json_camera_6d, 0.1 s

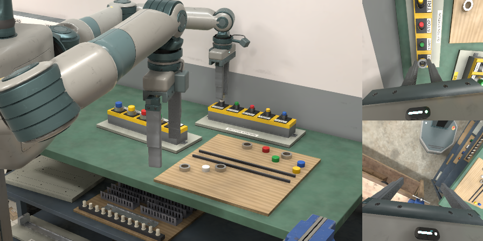R -32 51 1211, 0 92 38, 25 -37 89, 128. L 141 -95 2102, 0 92 38, -43 34 -83, 32. Base. Camera 820, 0 -92 -38
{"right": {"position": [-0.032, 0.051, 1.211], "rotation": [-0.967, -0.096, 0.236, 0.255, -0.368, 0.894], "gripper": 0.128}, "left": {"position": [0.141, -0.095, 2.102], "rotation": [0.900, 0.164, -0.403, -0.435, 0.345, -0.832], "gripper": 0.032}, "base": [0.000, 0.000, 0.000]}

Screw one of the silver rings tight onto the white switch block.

{"right": {"position": [-0.031, 0.051, 1.211], "rotation": [-0.967, -0.094, 0.236, 0.255, -0.369, 0.894], "gripper": 0.128}, "left": {"position": [0.142, -0.092, 2.102], "rotation": [0.900, 0.165, -0.404, -0.436, 0.344, -0.832], "gripper": 0.000}, "base": [0.000, 0.000, 0.000]}
